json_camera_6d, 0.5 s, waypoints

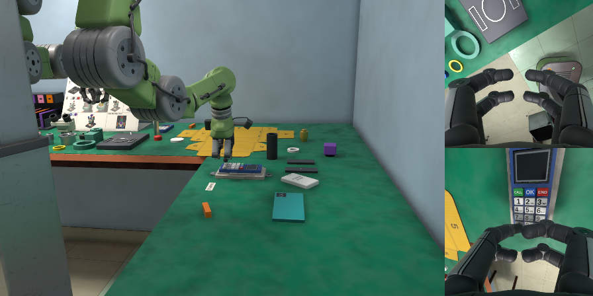R 9 33 1171, 7 86 50, -16 51 -85, 0, tips 1 0 147, 18 11 108, -18 11 108, -18 -11 108. L -464 -162 1368, 4 96 27, 76 15 -64, 15, tips 18 16 131, 18 -15 131, -18 -14 130, -18 15 130. Base. Camera 398, -3 -96 -27
{"right": {"position": [0.009, 0.033, 1.171], "rotation": [0.985, 0.016, -0.172, -0.156, 0.508, -0.847], "gripper": 0.000, "thumb": [0.001, 0.000, 0.147], "index": [0.018, 0.011, 0.108], "middle": [-0.018, 0.011, 0.108], "ring": [-0.018, -0.011, 0.108]}, "left": {"position": [-0.464, -0.162, 1.368], "rotation": [0.654, -0.227, 0.721, 0.756, 0.151, -0.637], "gripper": 0.015, "thumb": [0.018, 0.016, 0.131], "index": [0.018, -0.015, 0.131], "middle": [-0.018, -0.014, 0.130], "ring": [-0.018, 0.015, 0.130]}, "base": [0.000, 0.000, 0.000]}

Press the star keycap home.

{"right": {"position": [0.008, 0.053, 1.173], "rotation": [0.985, 0.016, -0.173, -0.156, 0.510, -0.846], "gripper": 0.000, "thumb": [0.000, 0.000, 0.147], "index": [0.018, 0.011, 0.108], "middle": [-0.018, 0.011, 0.109], "ring": [-0.018, -0.010, 0.108]}, "left": {"position": [-0.465, -0.162, 1.367], "rotation": [0.654, -0.228, 0.721, 0.756, 0.151, -0.637], "gripper": 0.015, "thumb": [0.018, 0.015, 0.131], "index": [0.018, -0.015, 0.131], "middle": [-0.018, -0.014, 0.130], "ring": [-0.018, 0.014, 0.130]}, "base": [0.000, 0.000, 0.000]}
